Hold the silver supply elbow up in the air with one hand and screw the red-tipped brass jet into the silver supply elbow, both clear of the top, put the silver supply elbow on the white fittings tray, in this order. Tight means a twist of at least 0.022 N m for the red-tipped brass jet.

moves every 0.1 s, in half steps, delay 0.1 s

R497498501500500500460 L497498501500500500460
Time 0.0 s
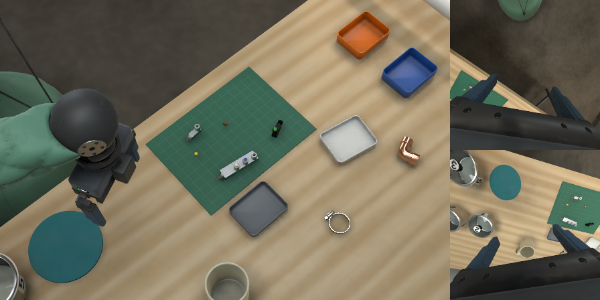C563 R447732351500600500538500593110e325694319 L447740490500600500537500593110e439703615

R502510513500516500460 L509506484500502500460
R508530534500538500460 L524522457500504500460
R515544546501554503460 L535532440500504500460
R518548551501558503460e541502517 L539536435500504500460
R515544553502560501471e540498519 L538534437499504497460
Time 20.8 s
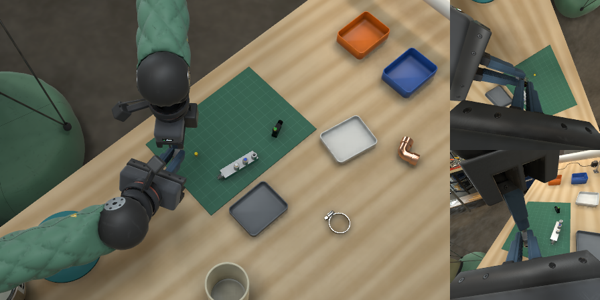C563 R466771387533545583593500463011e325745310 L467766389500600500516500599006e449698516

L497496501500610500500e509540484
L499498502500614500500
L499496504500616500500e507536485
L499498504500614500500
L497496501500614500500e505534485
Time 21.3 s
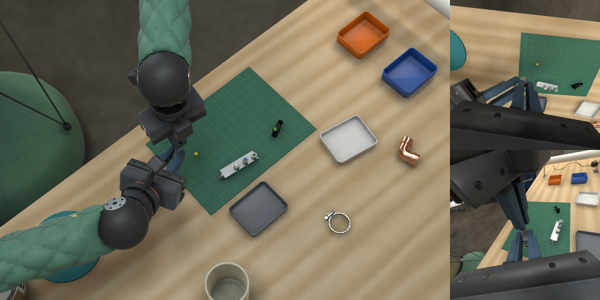C563 R466771387534545583593500463011e325745310 L467766389500600500593500536006e452705516

L497498501500614500500
L497496501500614500500e503530484
L499498504500612500500
L499496502500614500500e502528486
L499498502500614500500
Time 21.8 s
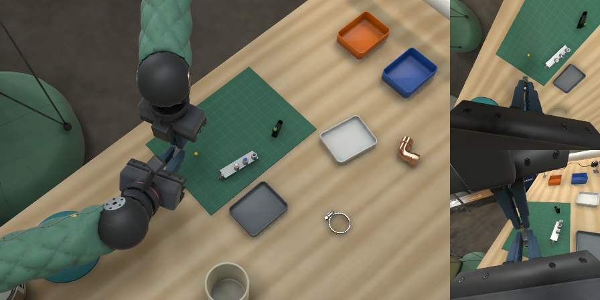C563 R466771387534545583593500463011e325745310 L467766389500600500578500437006e453711516

L497498501500612500500e502530488
L497498503498614499500e502528486
L499496504498616499500
L499496502500616500500e501526484
L497496501500616500500
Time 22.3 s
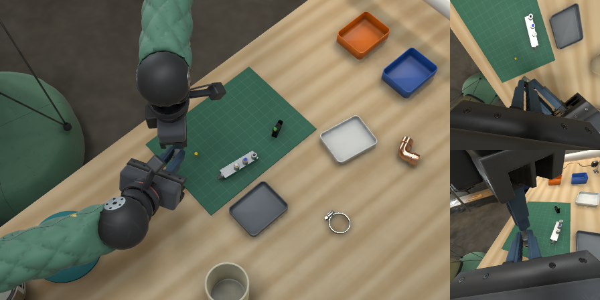C563 R466770387534545583593500463011e325745310 L467766390500600500485500401006e454715516

L497498501500614500500e500524485
L497498503500614500500
L499496502500606500510e499520483
L499498502499570502507
hold
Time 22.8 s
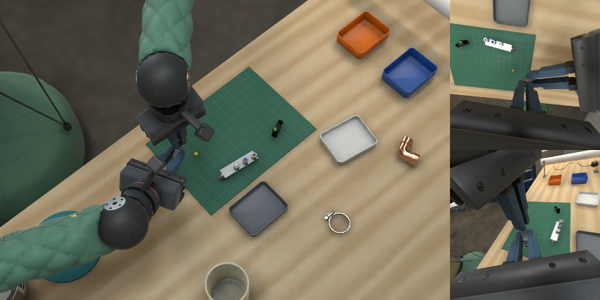C563 R466771387534545583593500463011e325745310 L467766389500600501413500451006e454718516

L497496503498504499500
hold
hold
L499498502500492500500
L499498502500454500500e496504484
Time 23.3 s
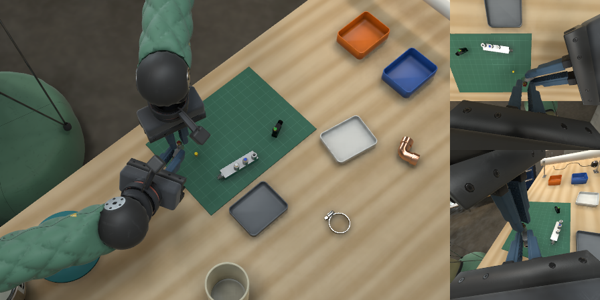C563 R466770387533545583593500463011e325745310 L467766389500600500413500451013e455718516

L499498502500412500500
L499496504500388500500e495496488
L499496504500384500500
L499494502500386500500e494494486
L497496501500386500500
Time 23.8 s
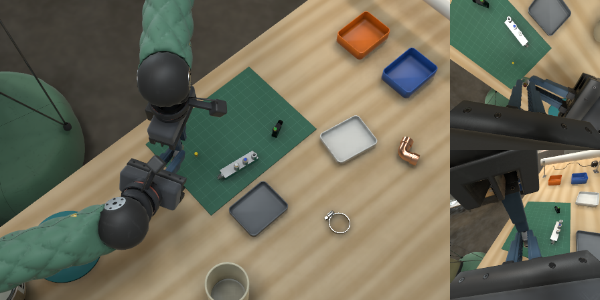C563 R466771387533545583593500463011e325745310 L467766389500600500487500401013e454715516

L497496503500384500500e495492484
L497498503498384499500
L499496504498384499500e495492488
L499498504500386500500
L499494502500386500500e493492481
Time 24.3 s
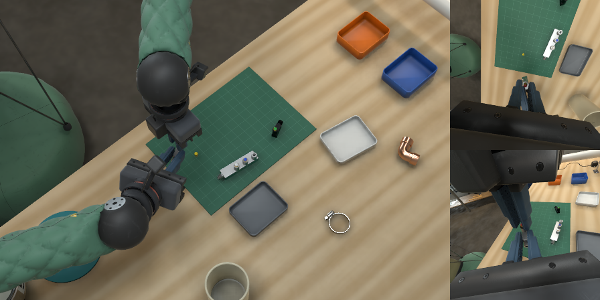C563 R466771387533545583593500463011e325745310 L467766390500600500580500440013e453711516

L499496502500386500500
L499496502500384500500e493490483
L499496504500386500500
L499496504500386500500e493490483
L499498504500386500500
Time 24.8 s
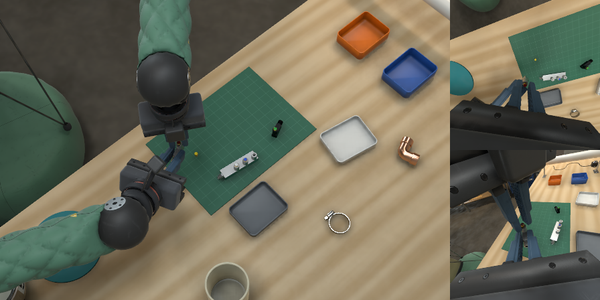C563 R466771387534545583593500463011e325745310 L467766389500600500593500538013e452705516

L499496502498384499500e492488485
L497496501498384499500
L497496503500386500500e489484480
L499496504500392500500
L499496502500432500500
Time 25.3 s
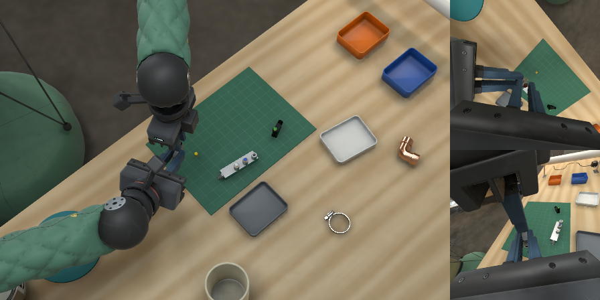C563 R466771387533545583593500463011e325745310 L467766389500600500515500599013e449698515

hold
hold
L499496504498500499500
hold
hold
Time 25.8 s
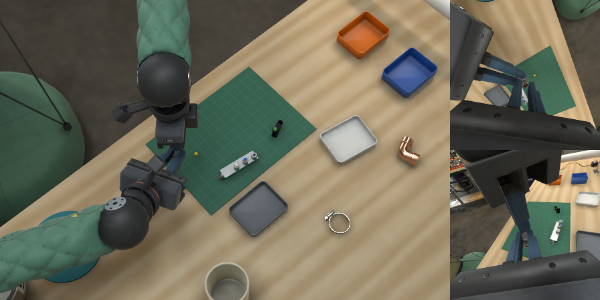C563 R466771387533545583593500463011e325745310 L467766389500600500503500600013e449698516

L499496502500500500487
hold
hold
hold
L497496503500508500500
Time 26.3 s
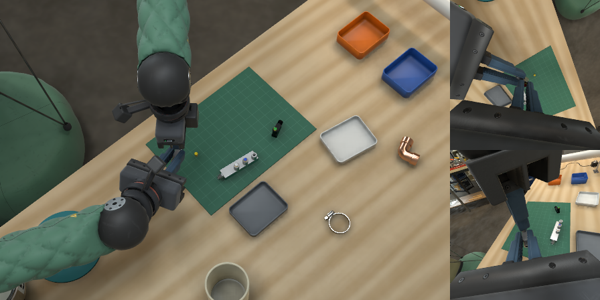C563 R466771387533545583593500463011e325745310 L467766389500600500503500600006e449698515

L497496503500548500500e503522484
L499498504500590500500
L499498502500608500500e509540486
L499498502500614500500
L499496502500616500500e507536485
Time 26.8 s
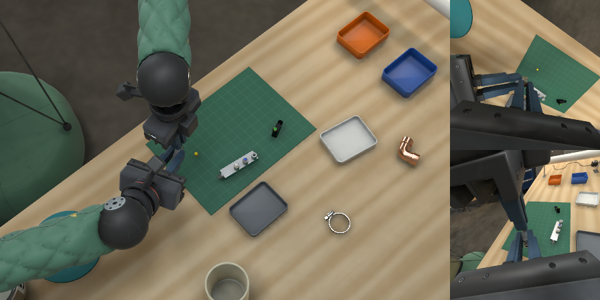C563 R466770387533545583593500463011e325745310 L467766389500600500570500571006e451703516

L497498503500614500500
L497496503500614500500e504532487
L499498504500612500500
L499498502500614500500e503532482
L499498502500614500500
